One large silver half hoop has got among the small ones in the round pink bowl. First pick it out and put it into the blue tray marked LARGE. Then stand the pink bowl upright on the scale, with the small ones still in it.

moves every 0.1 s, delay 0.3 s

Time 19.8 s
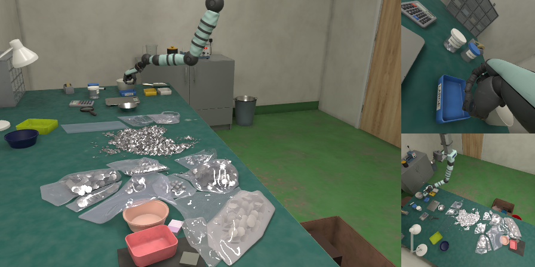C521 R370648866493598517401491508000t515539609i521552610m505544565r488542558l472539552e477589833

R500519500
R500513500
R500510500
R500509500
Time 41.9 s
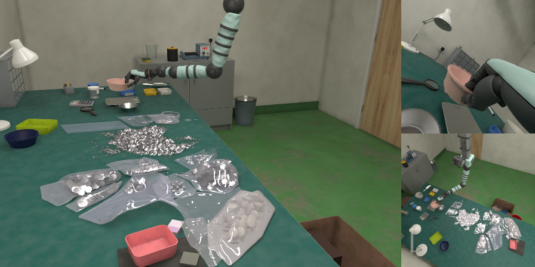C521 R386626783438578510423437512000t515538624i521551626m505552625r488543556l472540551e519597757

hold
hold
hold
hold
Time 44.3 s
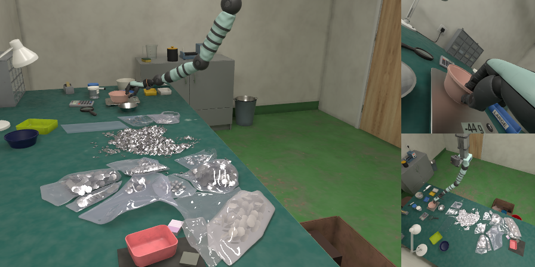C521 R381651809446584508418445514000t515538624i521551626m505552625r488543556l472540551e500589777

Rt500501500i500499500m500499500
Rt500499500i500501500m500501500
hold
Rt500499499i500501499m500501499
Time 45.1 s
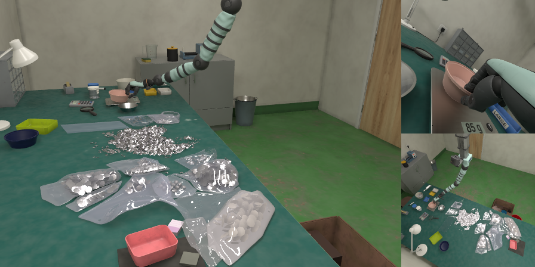C521 R381651809446584508418445514001t514535624i521550625m505553625r488543556l472540551e500589777

Rt500490500i501513499m500511500r500499505l501498506
Rt500495500i501506500r500499505l500499505
Rt500499500i500502500r500499505
R501495500t500502500r500499504l500500502
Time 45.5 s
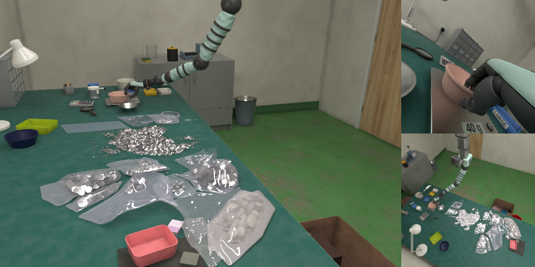C521 R381651809446584508418445514020t515528624i522564625m505562625r488541559l473539554e500589777

R503487499l500500501
R506481499
R508477499i500499500
R510475498500500502500
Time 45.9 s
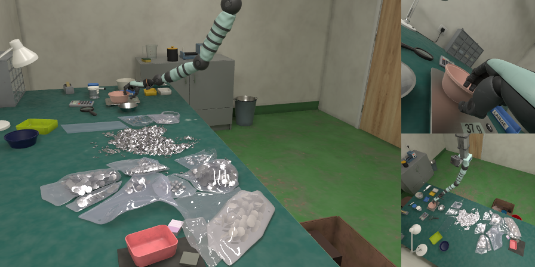C521 R381650809446583508418445514030t515524624i523570625m505569625r489540565l473538559e501589777

R512476497501500503500
R516475497501500505500t500495500i500504500m500504500
R519470497501500508500t500492500i501508500m500508500
R522469497502501509500t500489500i501511500m500511500
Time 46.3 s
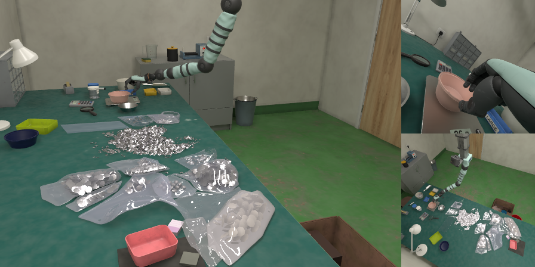C521 R384640809445583508418444514029t515525624i522569625m505569625r489540566l473538559e508593774

R522471496502501509500t500489500i501511500m500511500
R518476497502500507500t500491500i501508500m500508500
R512483498501500505500m500505500
R506490499500500503500
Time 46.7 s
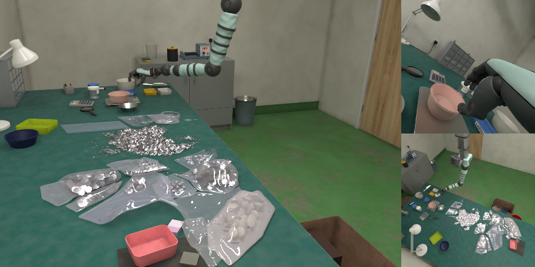C521 R392627807437577510424436513043t515518624i523576625m505576625r489540566l473538559e520597769

hold
R500499500
hold
hold
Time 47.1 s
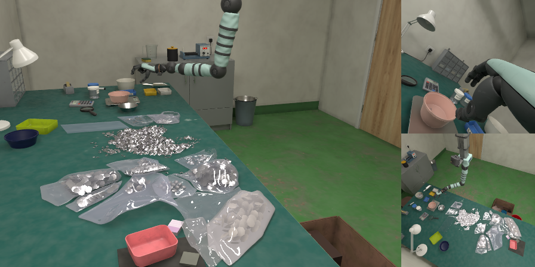C521 R398619806431571512430430512059t515509624i524584625m505584625r489540566l473538559e526599765

hold
hold
hold
hold
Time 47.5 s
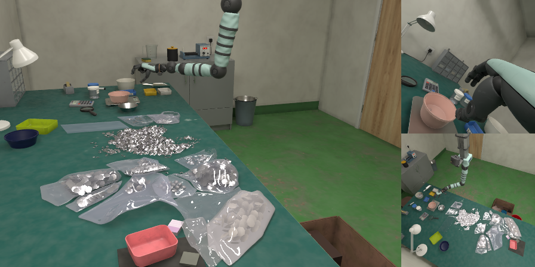C521 R398618806431571512430430512060t515509624i524584625m505584625r489540566l473538559e526599765

hold
hold
hold
hold
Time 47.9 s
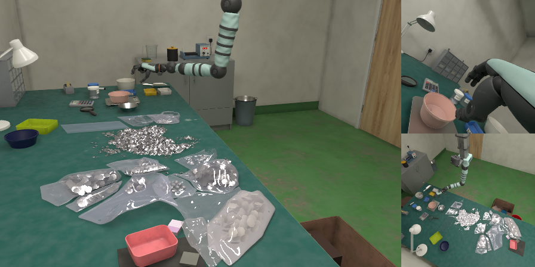C521 R398618806431571512430430512060t515509624i524584625m505584625r489540566l473538559e526599765

done
